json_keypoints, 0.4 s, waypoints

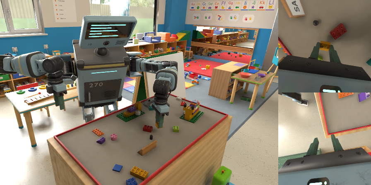R 449 -289 168, 1 0 -100, 92 39 0, 42. L 625 185 64, 1 0 -100, -100 8 -1, 30. Base. Camera 1383 -243 598, -85 35 -38, 37 93 2
{"right": {"points": [448.3, -288.7, 287.6, 420.2, -300.9, 167.5, 477.7, -276.8, 167.8]}, "left": {"points": [624.1, 185.5, 184.4, 600.0, 187.3, 64.2, 650.3, 183.5, 64.7]}, "base": [0.0, 0.0, 0.000]}

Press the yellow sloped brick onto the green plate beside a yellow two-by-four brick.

{"right": {"points": [448.3, -288.7, 287.6, 420.2, -300.9, 167.5, 477.8, -276.8, 167.8]}, "left": {"points": [580.0, 157.0, 198.0, 572.4, 162.9, 77.9, 588.4, 150.9, 78.0]}, "base": [0.1, 0.0, 0.000]}
